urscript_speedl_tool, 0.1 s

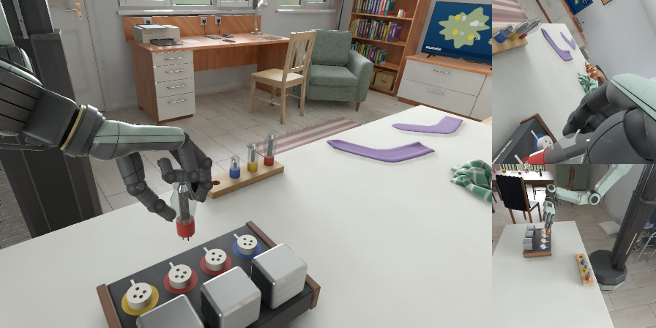R -89 296 393, 43 90 -11, 70 -25 67, 33, tips 20 30 148, 31 81 150, 8 83 149, -14 52 67. Camera 479, 2 50 87, 100 -4 0

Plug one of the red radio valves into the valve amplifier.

speedl(in_tool([-0.087, -0.102, 0.012, -0.05, 0.07, -0.22]), a=5)
rq_move(214)
set_thumb([0.000, 0.000, 0.000])
set_index([0.000, 0.000, 0.000])
set_middle([0.000, 0.000, 0.000])
set_ring([0.000, 0.000, 0.000])
